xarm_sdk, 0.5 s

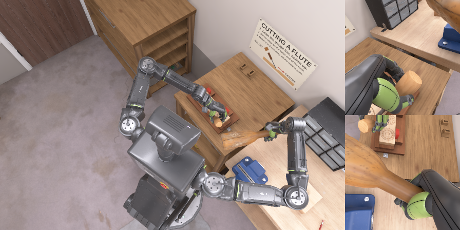R 424 -323 1076, -39 -18 -90, 64 65 -41, 0, tips 14 51 118, 21 45 123, 3 45 123, -12 47 122, -27 47 109. L 409 -59 983, -28 -26 -92, -63 78 -3, 32, tips 17 -22 124, 20 -70 125, 5 -68 125, -12 -63 121, -27 -66 109. Base. Camera -173 -203 2278, 33 26 -91, 59 -81 -2
right.set_servo_cartesian([423.8, -323.4, 1075.8, -155.8, -8.2, 131.8])
right.set_gripper_position(0)
right.move_thumb(13.6, 50.7, 118.4)
right.move_index(21.1, 44.5, 123.1)
right.move_middle(3.3, 45.3, 123.4)
right.move_ring(-12.0, 47.3, 121.9)
right.move_little(-27.3, 47.4, 108.5)
left.set_servo_cartesian([408.6, -58.8, 983.3, -178.1, -22.4, -141.6])
left.set_gripper_position(284)
left.move_thumb(16.9, -21.6, 124.2)
left.move_index(19.7, -69.6, 125.4)
left.move_middle(4.8, -67.7, 125.1)
left.move_ring(-12.4, -63.0, 121.1)
left.move_little(-27.5, -66.0, 109.1)
base.move(0.0, 0.0, 0.0)

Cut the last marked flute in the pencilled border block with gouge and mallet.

right.set_servo_cartesian([423.6, -322.6, 1077.7, -155.9, -9.7, 131.8])
right.move_thumb(22.5, 82.8, 96.4)
right.move_index(17.1, 18.6, 106.1)
right.move_middle(5.4, 35.6, 116.8)
right.move_little(-26.5, 47.2, 107.8)
left.set_servo_cartesian([408.5, -55.8, 986.0, -176.4, -22.2, -145.4])
left.set_gripper_position(151)
left.move_thumb(19.3, -58.6, 110.2)
left.move_index(19.8, -47.7, 118.4)
left.move_middle(5.0, -58.0, 121.7)
left.move_ring(-12.3, -60.3, 119.6)
left.move_little(-27.6, -66.4, 109.1)
base.move(0.2, 0.1, 0.0)
